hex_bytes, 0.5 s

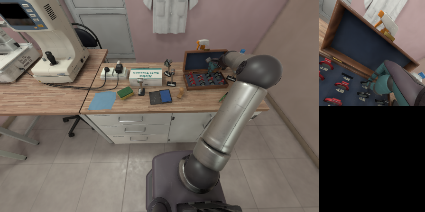R 369 545 703, -1 99 12, 3 -12 99, 0, tips 15 40 125, 16 54 126, 6 44 66, -10 41 59, -22 40 53. Base. Head -3 54. Camera 606, 0 81 58, 100 0 0

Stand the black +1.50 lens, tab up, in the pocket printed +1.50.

7FD7FC7FD800800800F867FE7B98007F584E7F980080084A8018048277FB802818800800800800800
